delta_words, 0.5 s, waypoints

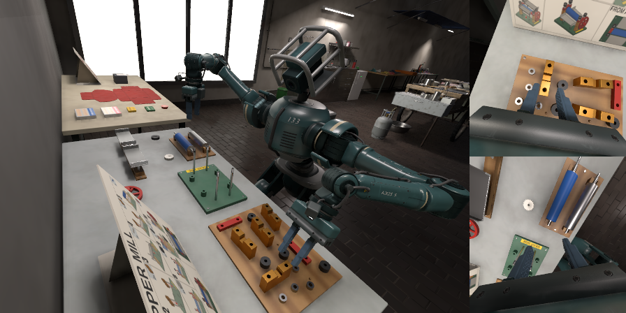R -145 314 919, 0 100 0, 32 0 95, 58. L 183 448 358, -43 85 -30, -55 1 83, 33. Base. Camera 522, 5 48 88, 99 -11 0

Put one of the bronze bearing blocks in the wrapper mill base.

R left 53 down 83 away 92 tipaway 1 cw 35 L right 0 tipaway 0 B500500500
